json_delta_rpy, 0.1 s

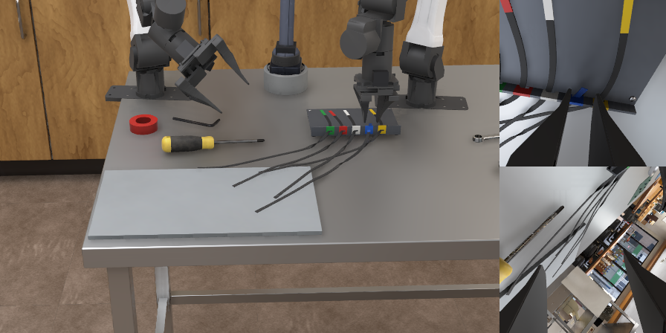R 253 -93 81, 46 75 -47, -42 65 63, 75. L 224 186 30, 17 2 -99, -13 99 -1, 23. Camera 1754 105 754, -87 -9 -48, -10 99 -1

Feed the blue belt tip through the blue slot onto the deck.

{"left": {"position": {"x": -0.3, "y": 0.1, "z": -2.3}}}
